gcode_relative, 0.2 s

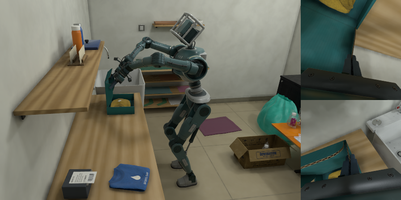R 651 -128 232, 69 -15 -71, -22 -98 0, 2. L 659 102 229, 70 9 -71, -13 99 0, 2. Base. Camera 591 1747 866, -13 -90 -42, -99 14 0

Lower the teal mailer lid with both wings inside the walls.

T1 G91 G1 X-1.8 Y-0.1 Z-0.8 A0.0 B-1.0 C-0.2 S0.0
T2 G91 G1 X-2.6 Y-0.5 Z0.1 A0.0 B-0.5 C0.3 S0.1
